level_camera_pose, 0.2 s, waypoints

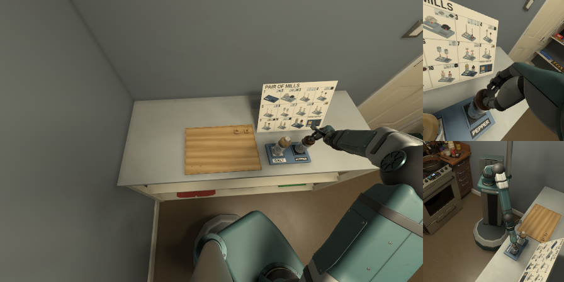R 518 702 397, -15 97 21, 78 -1 62, 20, tips 15 27 124, 24 61 125, 6 61 125. Base. Head 62 62. Camera 885, 0 88 47, 100 0 0
R630676349485597521578499562020t500500500i500500500m500500500 B500500500 E500500

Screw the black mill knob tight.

R630676349481591536588500547004t501503499i500499500m500498499
